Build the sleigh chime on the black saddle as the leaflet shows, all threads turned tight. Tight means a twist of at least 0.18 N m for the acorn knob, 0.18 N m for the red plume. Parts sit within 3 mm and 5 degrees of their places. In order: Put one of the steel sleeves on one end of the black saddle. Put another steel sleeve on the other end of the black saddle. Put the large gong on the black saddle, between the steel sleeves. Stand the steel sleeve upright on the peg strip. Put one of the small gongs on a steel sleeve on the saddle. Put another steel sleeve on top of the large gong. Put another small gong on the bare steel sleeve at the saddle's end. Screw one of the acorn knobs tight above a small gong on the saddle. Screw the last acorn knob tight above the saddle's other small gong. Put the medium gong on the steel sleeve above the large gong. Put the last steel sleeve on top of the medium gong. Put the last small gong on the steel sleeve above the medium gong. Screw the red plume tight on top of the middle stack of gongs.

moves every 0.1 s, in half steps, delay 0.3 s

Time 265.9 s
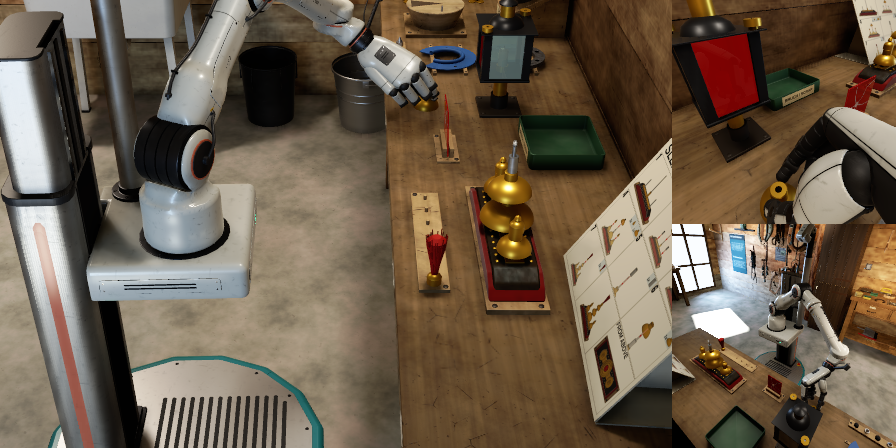C535 R548755750550579535558500418010t522544677i522589678m509561605r486557594l470555584e453657670

Rt501513497i501491497m500500496r500500496l500501497
R499496499t501518495i502488495m500500495l501500496
Rt501515496m500500495r500500496l501501496
Rt501515496i502486495m500500495r500500496l501501496
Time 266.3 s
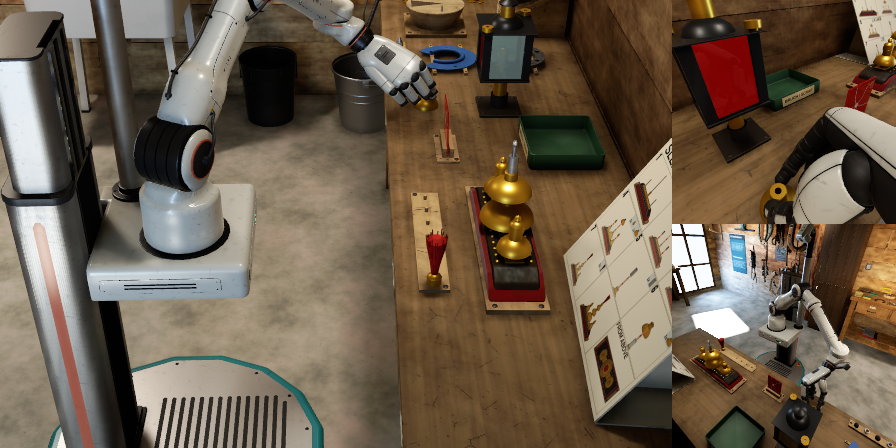C535 R548754750550579536558500418008t521543677i522584678m509562605r486557593l470555584e453657670

R499494499t502515496m500500496r500501496
R499476499i502487496m500500496r500501496l500501497
R499454496m500500496r500501496l500501497
R499426487500504500500
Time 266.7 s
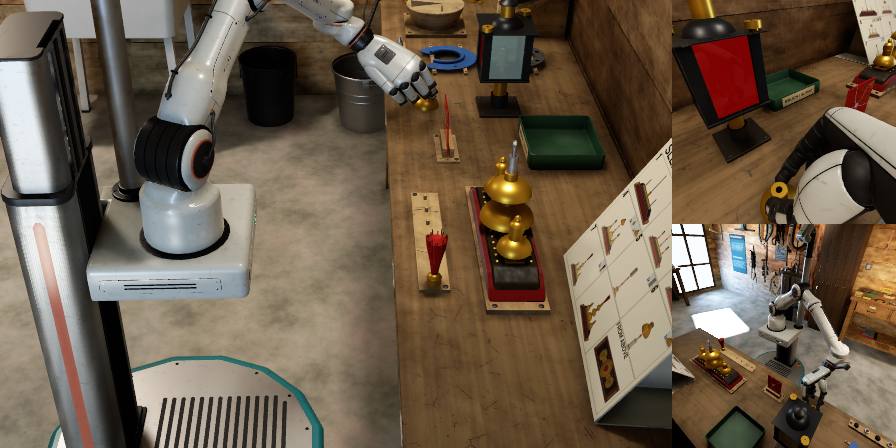C535 R548754750550579536558500418006t521546676i522584678m509562599r486557588l470557579e453657670

R499408476500508500500m500500496r499501497l500501497
R499400460500510500500
R501406442500514500500m500501496r500502498l500501498
R503418424500518500500
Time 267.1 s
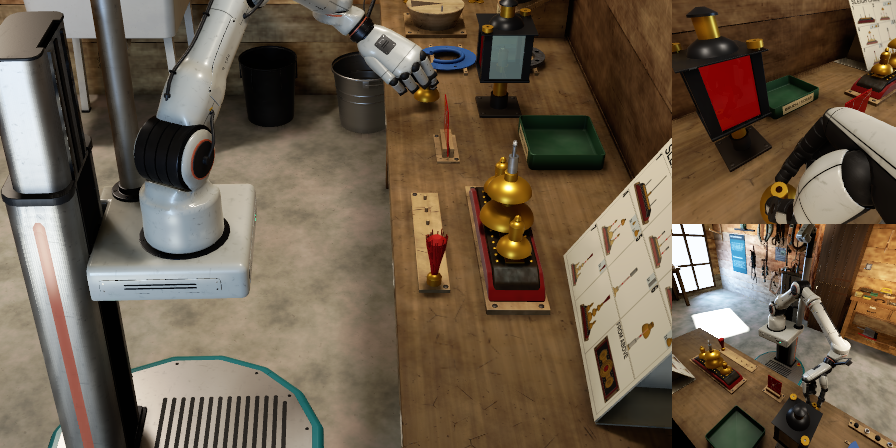C535 R548745749550579535557500418006t521546676i522584678m509562594r486558583l470558575e452654667

R503430410500518500500m500501498r500502498
R502442402500518500500
R502448400500518500500
R504454398497518500500
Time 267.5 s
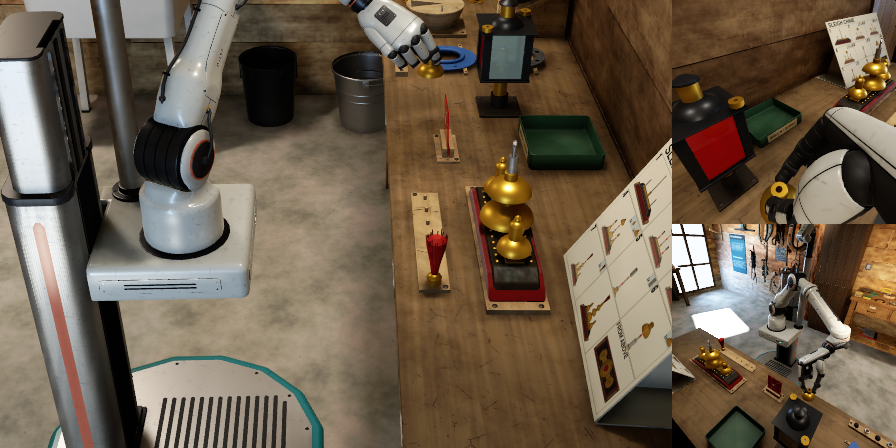C535 R549726737553579530549501413006t521546676i522584678m509563590r486560581l469559573e449644658

R504458395497518500500
R504464393499516501500
R506464391499516501500
R504466393497516500500
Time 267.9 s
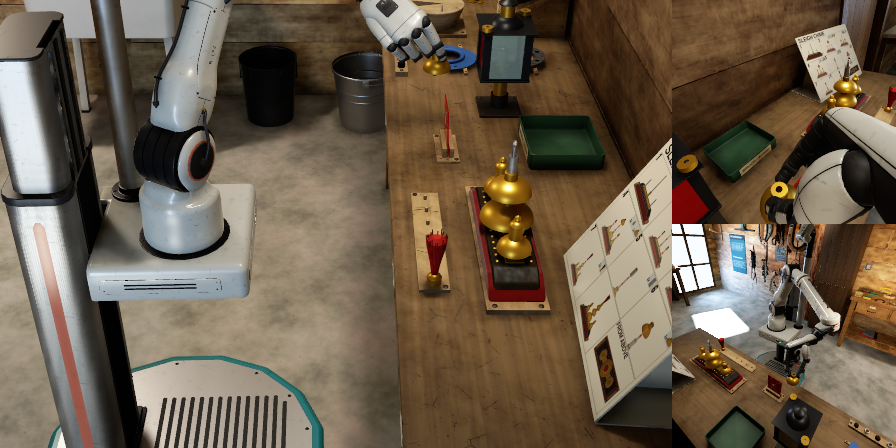C535 R550714716557579524538501408007t521546676i522584678m509564589r486560579l469559572e445636645

R504470393497516500500
R504470390500516500500
R506472388500516500500
R506472388497516500500
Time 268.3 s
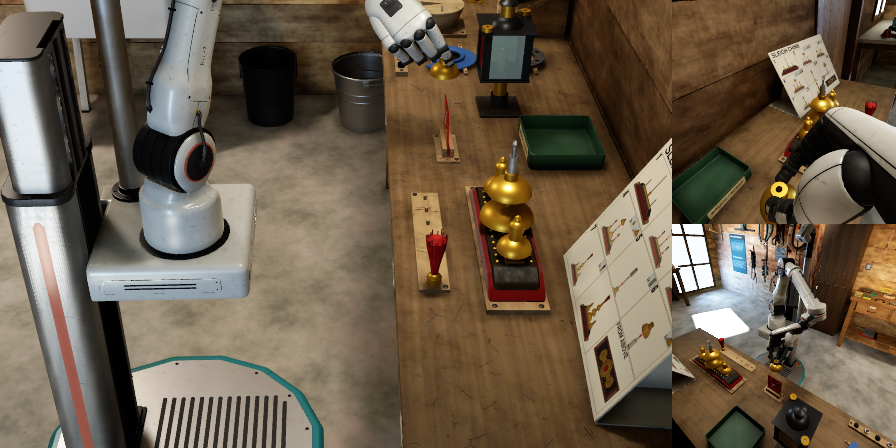C535 R551706693558579518528501404007t521546676i522584678m509564589r486560579l469559572e441629633

R508474389497516500500
R508474391497518500500
R508476391497518500500
R510478390497518500500
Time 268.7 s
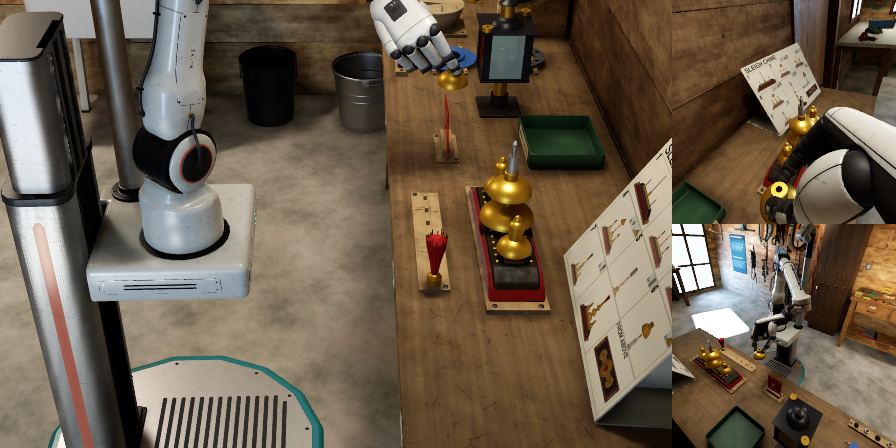C535 R552701669560579512518501402007t521546676i522584678m509564589r486560579l469559572e435626622

R513480387499518501500
R517482389499520501500
R520486389499520499500
R524492396499518499500
